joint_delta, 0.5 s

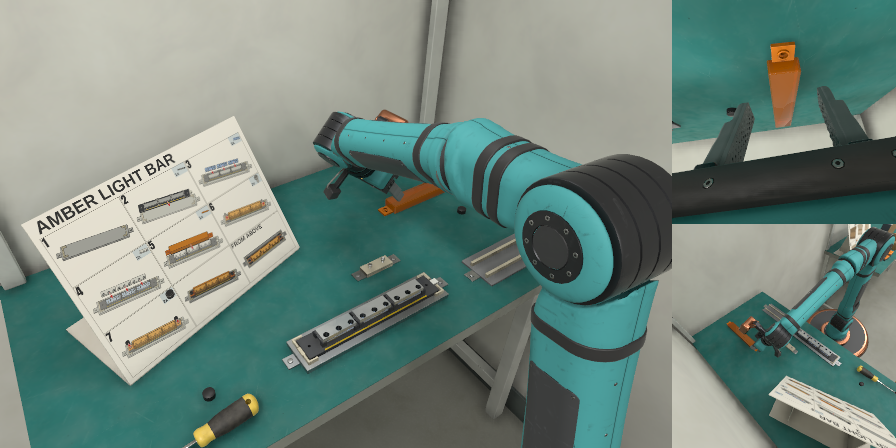R joints 11 7 106 -42 61 91, 706 -256 76, 8 -61 -79, 99 12 0, 63. Camera 26 399 732, 62 -47 -63, -61 -79 -1

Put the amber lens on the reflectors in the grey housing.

R505538469502561583500
